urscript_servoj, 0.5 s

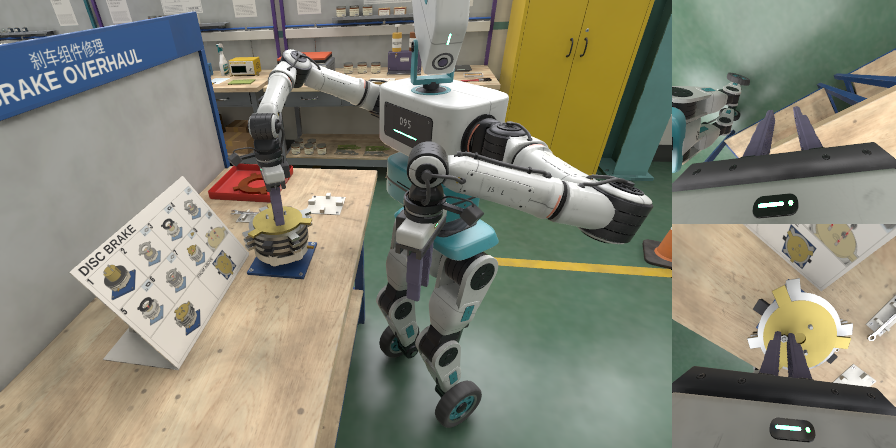R joints 117 15 -120 82 -59 74 66, 506 -76 161, 0 1 -100, -19 -98 -1, 12. L joints 93 75 -76 115 98 -104 -19, 380 361 189, 0 0 -100, 86 50 0, 36. Torso joints 396. Base. Camera 767 798 707, -37 -75 -54, -88 47 -6
servoj([2.0476, 0.2667, -2.0954, 1.4226, -1.0355, 1.2920, 1.1517]) # right
rq_move(231) # right
servoj([1.6197, 1.3101, -1.3351, 2.0070, 1.7048, -1.8233, -0.3292]) # left
rq_move(184) # left
set_torso([0.396])
set_base([0.000, 0.000, 0.0000])

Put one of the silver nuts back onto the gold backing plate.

servoj([2.1416, 0.2008, -2.2536, 1.4191, -0.8844, 1.1974, 2.2781]) # right
rq_move(255) # right
servoj([1.6209, 1.3082, -1.3342, 2.0047, 1.7060, -1.8256, -0.3291]) # left
set_base([0.000, 0.000, -0.0001])
